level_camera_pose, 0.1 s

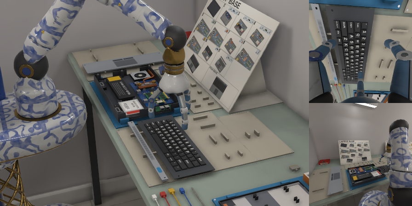R 37 772 1399, -1 100 0, 99 1 -13, 126, tips 0 -71 146, 61 36 147, -61 36 147. Base. Camera 832, -1 46 89, 100 3 0
R509693600499600500599501487126t500500500i500500500m500500500 B500500500

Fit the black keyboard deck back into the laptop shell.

R511693592499600500600501509126
